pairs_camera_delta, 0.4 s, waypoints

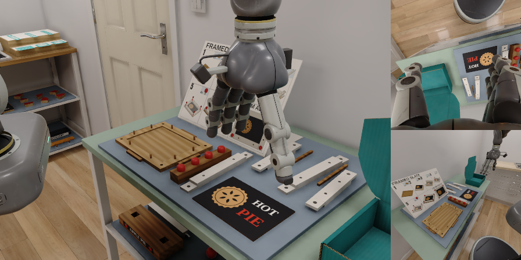R 93 23 608, 4 90 43, -39 -38 84, 152, tips 0 -92 176, 30 90 178, 0 90 178, -30 90 178. Base. Camera 563, -4 -90 -43

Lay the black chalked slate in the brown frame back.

position x=-2 y=-48 z=+144 rotation rx=-0.7 ry=-11.2 rz=-5.2 thumb thumb_x=+0 thumb_y=+0 thumb_z=+0 | base forward=+0 left=+0 turn_left=+0.0
